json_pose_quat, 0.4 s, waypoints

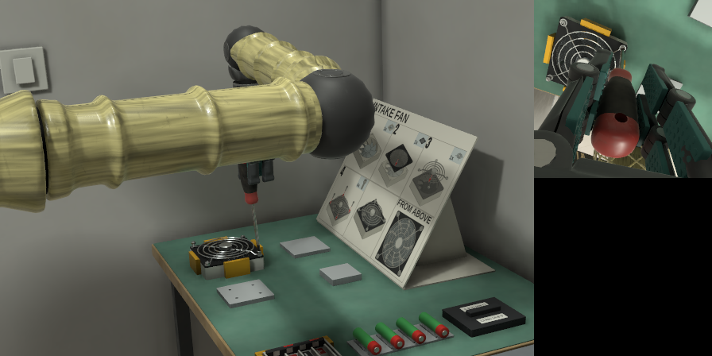R 772 125 200, 0 1 -100, -19 -98 -1, 31. Base. Camera -109 -1119 631, 57 78 -28, 80 -60 -6
{"arm": {"position": [0.772, 0.125, 0.200], "rotation": [0.003, -0.995, 0.095, -0.002], "gripper": 0.031}, "base": [0.000, 0.000, 0.000]}

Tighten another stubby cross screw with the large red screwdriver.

{"arm": {"position": [0.770, 0.121, 0.197], "rotation": [0.003, -0.877, 0.480, 0.000], "gripper": 0.000}}
